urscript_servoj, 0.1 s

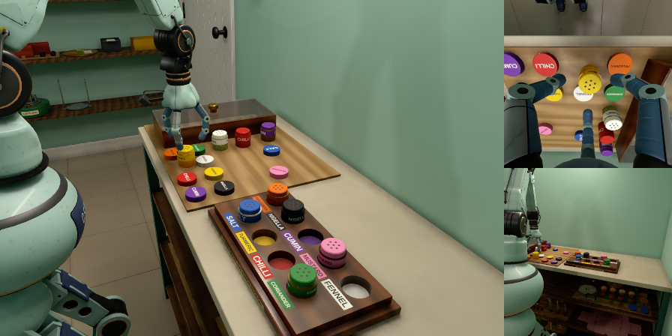R joints -22 22 126 -8 25 -30, 345 147 89, 1 -1 -100, 50 87 0, 76, tips 0 -46 146, 40 23 146, -40 23 147. Torso joints 281. Base. Camera 136 -768 494, 36 81 -47, 91 -40 0
servoj([-0.3914, 0.3805, 2.1955, -0.1439, 0.4430, -0.5298])
rq_move(119)
set_thumb([0.000, -0.046, 0.146])
set_index([0.040, 0.023, 0.146])
set_middle([-0.040, 0.023, 0.147])
set_torso([0.281])
set_base([0.000, 0.000, 0.0000])

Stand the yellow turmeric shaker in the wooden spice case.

servoj([-0.3953, 0.3839, 2.1910, -0.1311, 0.4414, -0.5384])
set_thumb([0.000, -0.046, 0.147])
set_index([0.040, 0.023, 0.147])
